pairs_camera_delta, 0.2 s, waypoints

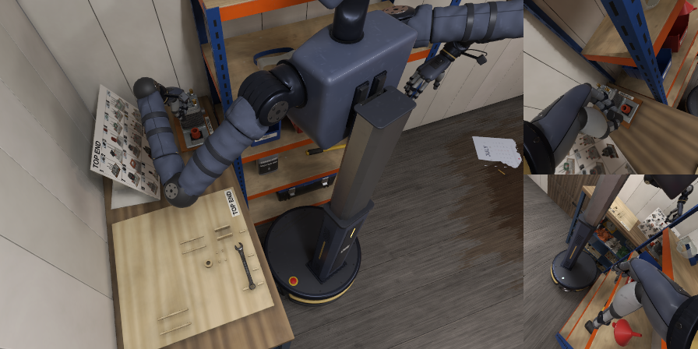R 613 -310 1250, 3 55 83, -88 41 -23, 96, tips 15 -12 123, 21 106 124, 4 106 125, -13 107 122, -28 104 102. L -283 -214 1162, 4 56 83, -23 81 -54, 11, tips 16 -32 124, 23 -60 126, 4 -57 125, -10 -43 56, -22 -42 51. Base. Camera 1135, -4 -55 -83

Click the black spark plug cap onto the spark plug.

R: position x=+0 y=+0 z=+0 thumb thumb_x=+0 thumb_y=+0 thumb_z=+0 index index_x=+0 index_y=+0 index_z=+0 middle middle_x=+0 middle_y=+0 middle_z=+0 ring ring_x=+0 ring_y=+0 ring_z=+0 | L: position x=-12 y=-44 z=+31 rotation rx=+0.3 ry=-4.2 rz=-5.6 grip=-11 thumb thumb_x=+1 thumb_y=-27 thumb_z=-11 index index_x=-2 index_y=+14 index_z=-5 middle middle_x=+1 middle_y=+13 middle_z=-7 ring ring_x=+0 ring_y=+0 ring_z=+0 little little_x=+1 little_y=+1 little_z=+0 | base forward=+0 left=+0 turn_left=+0.0
